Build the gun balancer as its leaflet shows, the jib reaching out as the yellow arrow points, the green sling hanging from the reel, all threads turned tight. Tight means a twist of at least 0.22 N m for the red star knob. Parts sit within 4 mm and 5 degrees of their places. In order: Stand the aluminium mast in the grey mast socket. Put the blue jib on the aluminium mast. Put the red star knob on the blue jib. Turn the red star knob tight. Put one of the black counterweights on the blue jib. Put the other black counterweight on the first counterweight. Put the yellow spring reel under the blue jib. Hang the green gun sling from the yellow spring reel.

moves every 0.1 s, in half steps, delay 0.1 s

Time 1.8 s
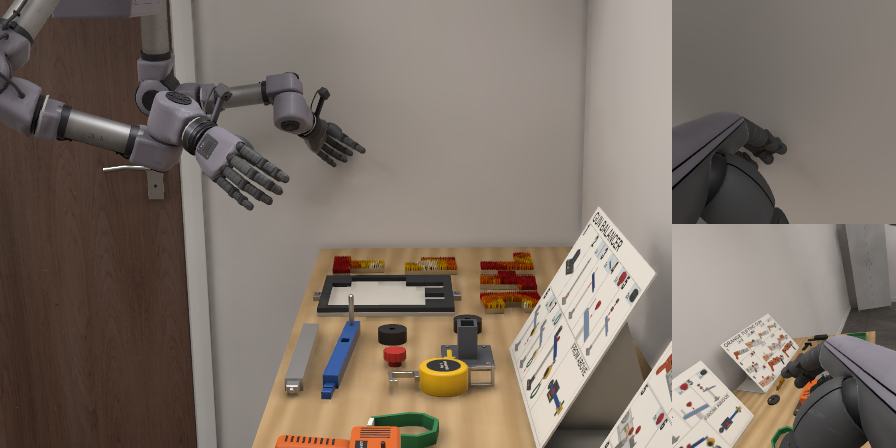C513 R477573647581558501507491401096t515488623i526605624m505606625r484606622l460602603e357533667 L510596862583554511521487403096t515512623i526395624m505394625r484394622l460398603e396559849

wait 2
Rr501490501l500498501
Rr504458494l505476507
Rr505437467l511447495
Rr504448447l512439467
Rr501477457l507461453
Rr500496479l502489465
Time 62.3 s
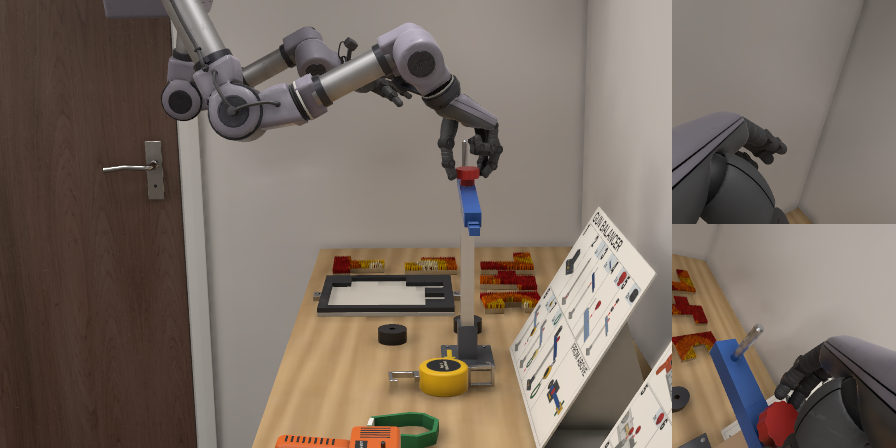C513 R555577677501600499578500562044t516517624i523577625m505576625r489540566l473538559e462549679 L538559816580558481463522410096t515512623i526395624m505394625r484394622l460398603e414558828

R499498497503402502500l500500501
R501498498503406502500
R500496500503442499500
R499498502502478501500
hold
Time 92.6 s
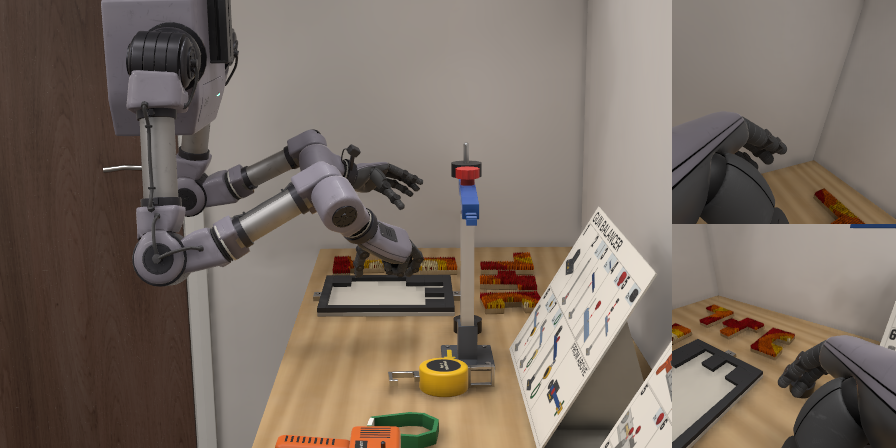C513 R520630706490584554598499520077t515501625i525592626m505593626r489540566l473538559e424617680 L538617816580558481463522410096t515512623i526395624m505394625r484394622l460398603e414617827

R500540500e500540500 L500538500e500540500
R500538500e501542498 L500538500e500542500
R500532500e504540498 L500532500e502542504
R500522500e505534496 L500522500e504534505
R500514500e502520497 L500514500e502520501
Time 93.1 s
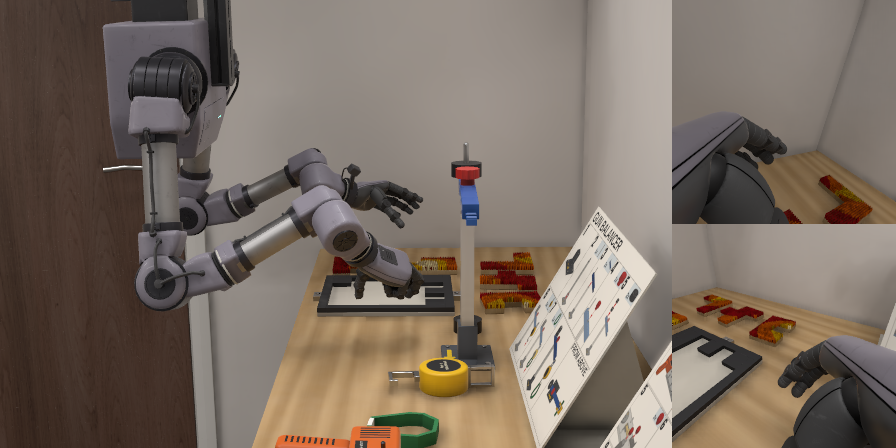C513 R520640706490584554598499520077t515501625i525592626m505593626r489540566l473538559e424627679 L538627816580557481463522410096t515512623i526395624m505394625r484394622l460398603e414627827

hold
hold
R504502500
R525498505500506500500
R549494511500512500500
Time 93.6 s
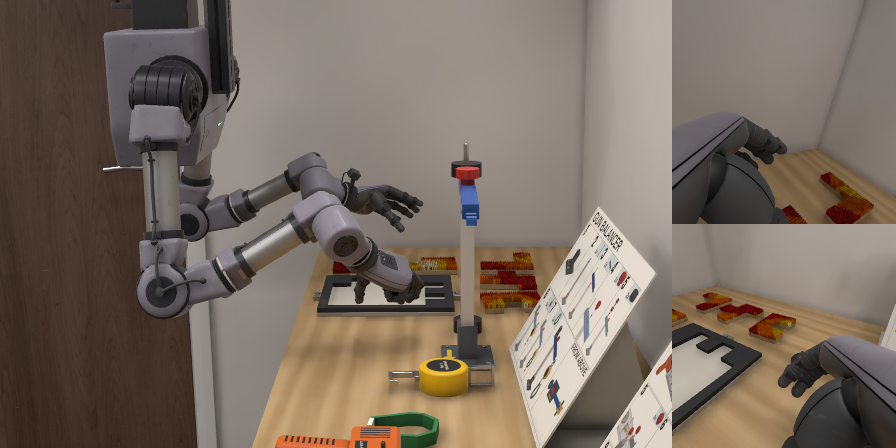C513 R521641706490584554598499520077t515501625i525592626m505593626r489540566l473538559e426628681 L538628816580558481463522410096t515512623i526395624m505394625r484394622l460398603e414628827

R574492516501518498500
R588500517500524500500
R587522519499522502500
R582544523497518501500
R565546527497512501500
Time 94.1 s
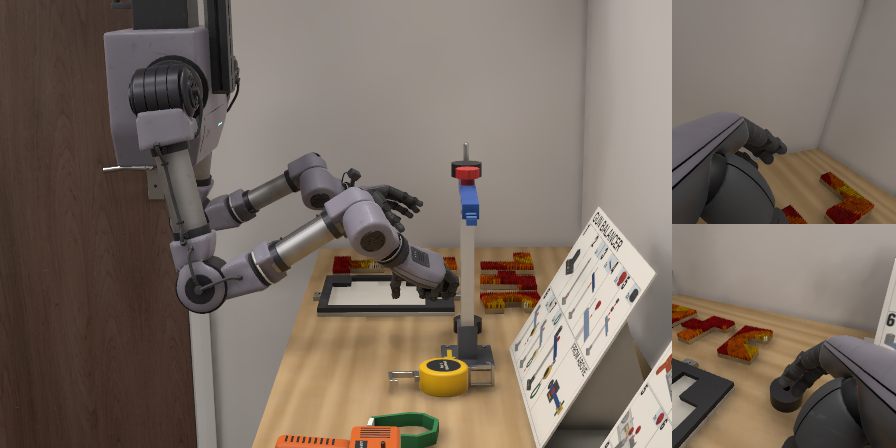C513 R542643711499583556600499503076t515501625i525592626m505593626r489540566l473538559e444629699 L538628816580557482463522410096t515512623i526395624m505394625r484394622l460398603e414628827

R546536527
R525520517
R507506504498502499500
hold
hold
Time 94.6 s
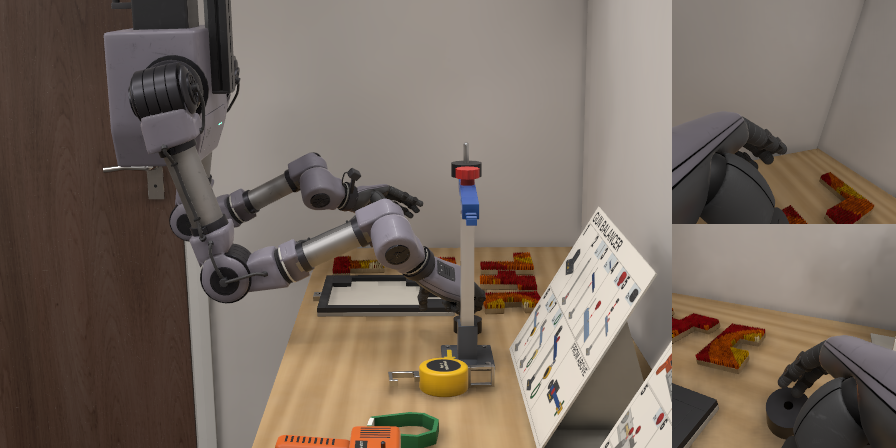C513 R550649715501584555600500499076t515501625i525592626m505593626r489540566l473538559e448628705 L538628816580558481463522410096t515512623i526395624m505394625r484394622l460398603e414628827

hold
hold
R515502514t500502500i500498500m500497500
R531504530t500504500i500497500m500496500
R546506544i500497500
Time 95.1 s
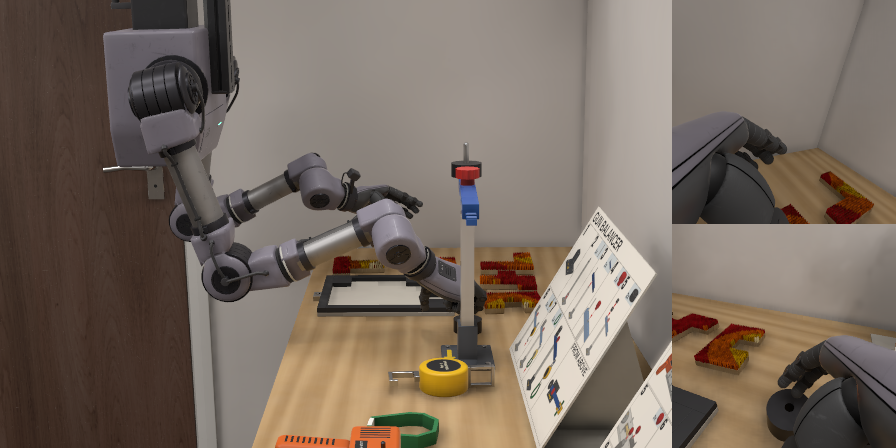C513 R553649718501584555600500498073t515503625i524591626m505590626r489540566l473538559e451626708 L538628816580558481463522410096t515512623i526395624m505394625r484394622l460398603e414628827

R548514540t500509500i500497500m500496499r500500499
R531530507t499500500i500501500m500499500r500500501
R510544471t500503500i500499500m500498500r500500501
R499536455t500497500m500501501r500500501
R498516464500502500500m500501500
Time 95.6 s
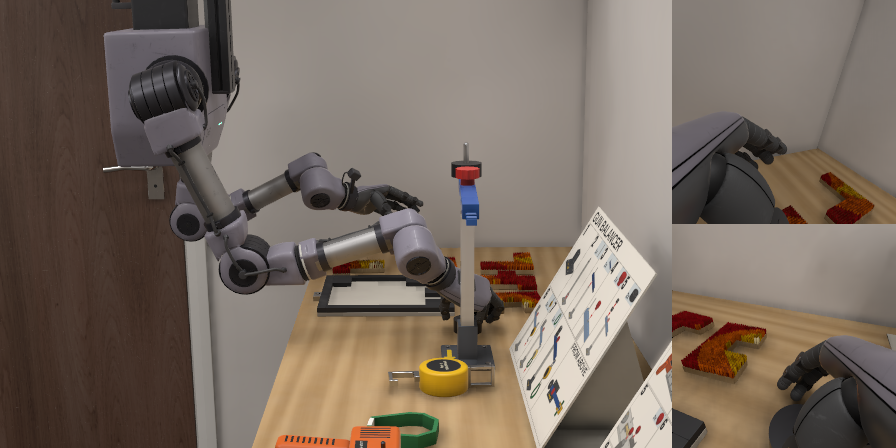C513 R560657717501584554600500499066t515507625i524589626m505587625r489540566l473538559e456625706 L538628816580558481463522410096t515512623i526395624m505394625r484394622l460398603e414628827

R500504481
hold
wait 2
Rm500498500
Rt500504500i500497500m500495500
hold
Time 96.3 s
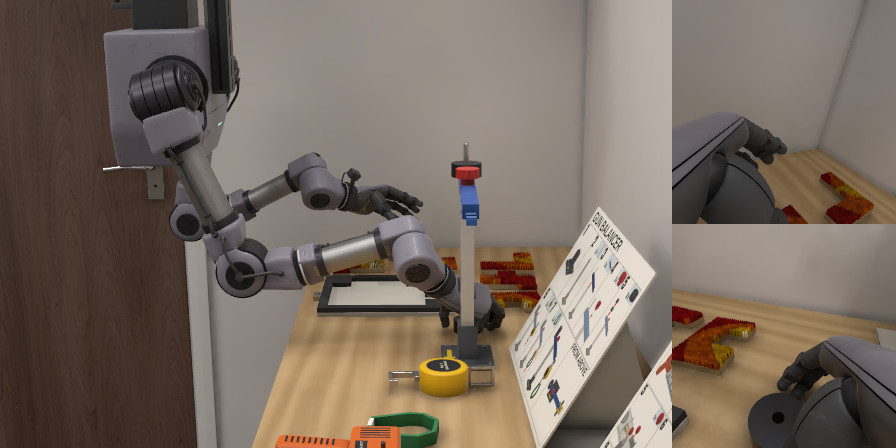C513 R560657715501584555600500498068t515505625i524588626m505588625r489540566l473538559e456625704 L538628816580558481463522410096t515512623i526395624m505394625r484394622l460398603e414628827

Ri500497500m500495500
Rt500503500i500496500m500495500
Rt500503500m500495500
Rt500503500i500496500m500495500
Rt500503500i500496500m500495500
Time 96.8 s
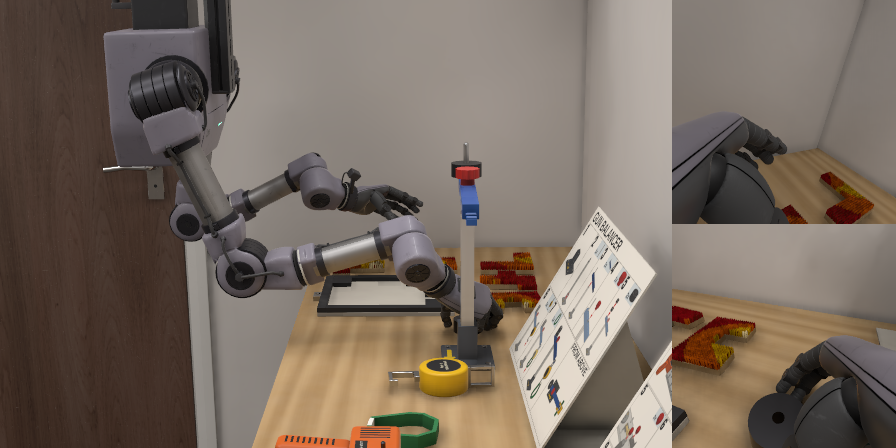C513 R560657715501584555600500498056t515511625i524583626m505580625r489540566l473538559e456625704 L538628816580558481463522410096t515512623i526395624m505394625r484394622l460398603e414628827

Rt500504500i500496500m500495500
Ri500495500m500500499
R500502500t500504500i500495500m500501500
Rt500499500i500498500
Rt500515498i499493499m500491499r500500498l500500499
Rt502531493i499485497m500483496r500500497l500500497
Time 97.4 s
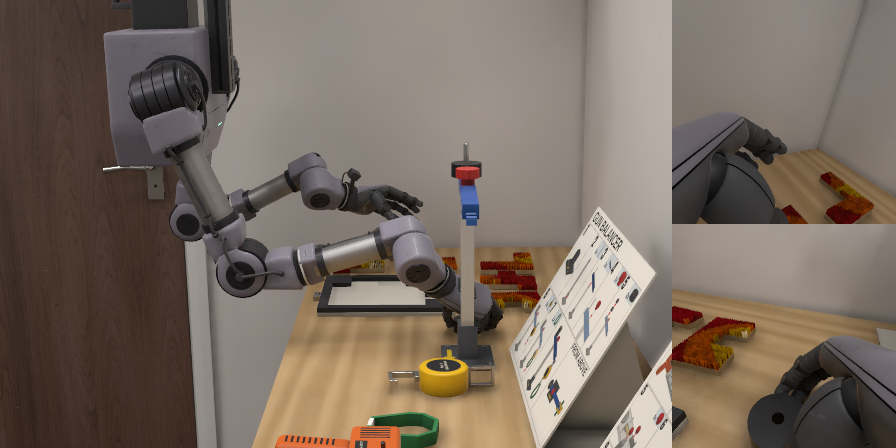C513 R560657715501584555600500498049t515514625i523577626m505578625r489540566l473538559e456625704 L538628816580558481463522410096t515512623i526395624m505394625r484394622l460398603e414628827

R498500503t504543486i498478495m500478493r500500497
R500494523r500500497
R501488545t504543485i498476494m500477492r500500497l500500498
R502474552t505542485r500500497l500500498
R507460548501500498500r500500497l500500498
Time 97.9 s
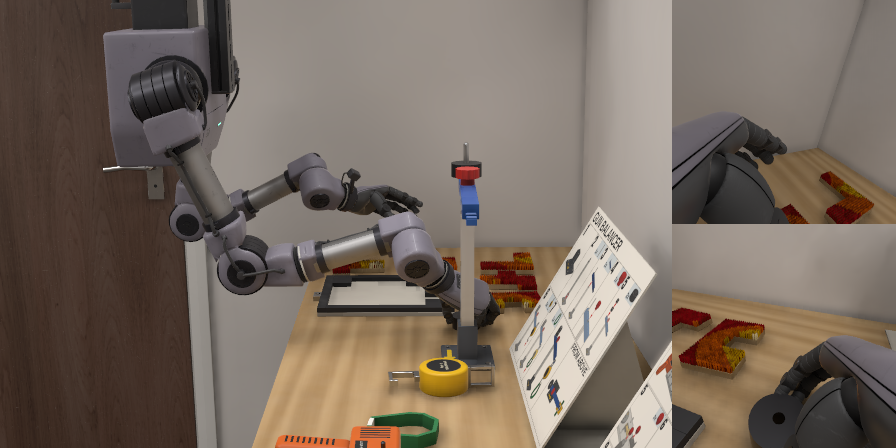C513 R560655723501584555600500498045t513516624i523576625m505577625r489540561l473538555e456624711 L538628816580558481463522410096t515512623i526395624m505394625r484394622l460398603e414628827

R522452545509494496500t507542485i498477494r500501497l500501498
R536452554519490495500
R541460564527488497500r500501498l500501498
R537470571532486500500
R530472576534484506500r500501498l500501498
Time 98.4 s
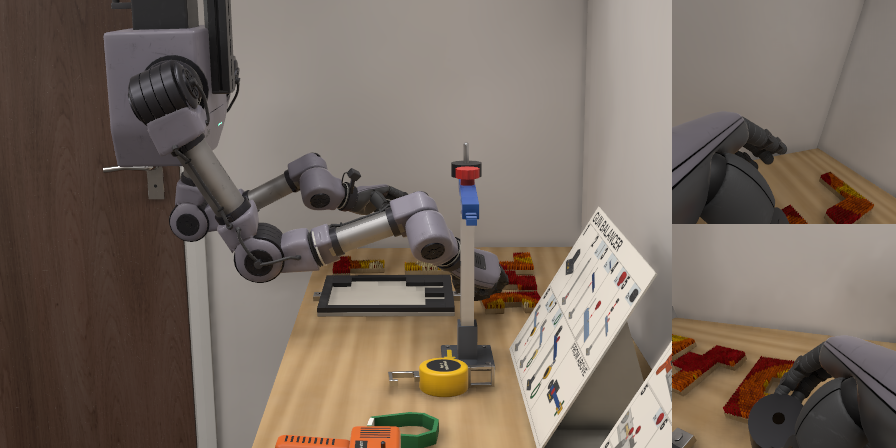C513 R568644739497572569600498507045t514516624i523576625m505576625r488541557l473539552e465620715 L538628816580558481463522410096t515512623i526395624m505394625r484394622l460398603e414628827

R523470579531484511500
R517464582529482515500
R510458585528480516500
R503448585522478518500
R499438585516474516500
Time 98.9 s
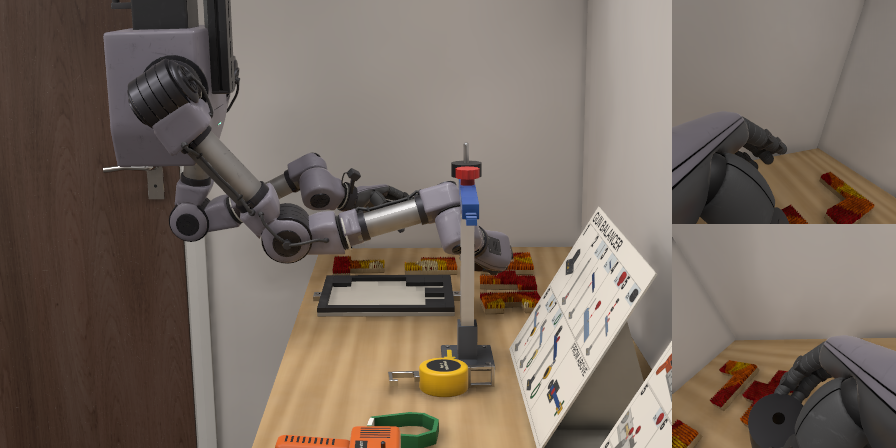C513 R570634762475550583597508525045t514516624i523576625m505576625r488542556l472540551e478610720 L538628816580558481463522410096t515512623i526395624m505394625r484394622l460398603e414628827

R494430573508470514500
R490416559500468512500
R494404534488470505500
R501394510480472498500
R510392487475480492500
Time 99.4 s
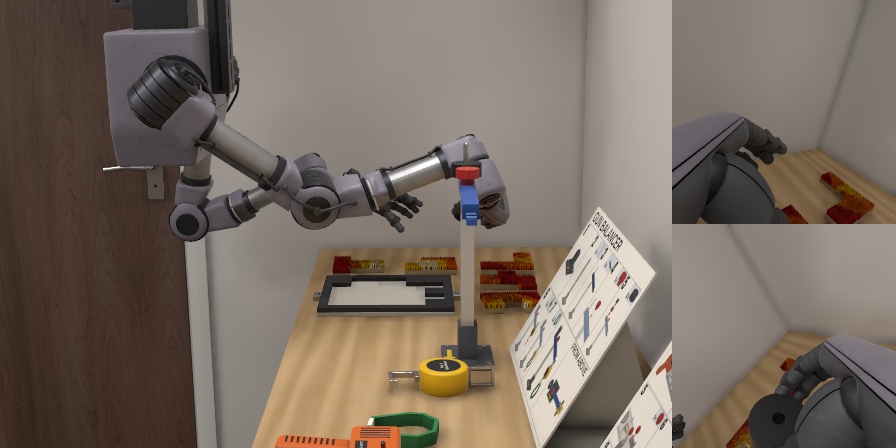C513 R568611775450551570585516549045t514516624i523576625m505577625r488542556l472540551e491594726 L538628816580558481463522410096t515512623i526395624m505394625r484394622l460398603e414628827

R516396470475488487500
R517398459477494484500t507542485r500501500l500501500
R519400456478498482500
R519396456482502480500
R517398456483506481500
